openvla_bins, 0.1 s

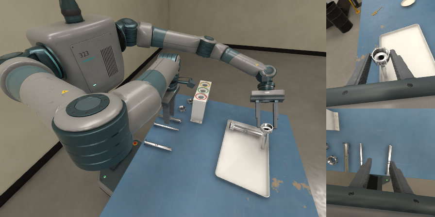R 28 39 668, 4 73 68, -41 63 -66, 47. L 470 78 661, -15 96 -23, -88 -2 48, 51. Base. Camera 690, -4 -74 -68

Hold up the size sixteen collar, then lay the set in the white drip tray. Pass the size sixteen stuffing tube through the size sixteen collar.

128 128 128 128 128 128 93 125 129 128 133 141 131 82 128 128 128
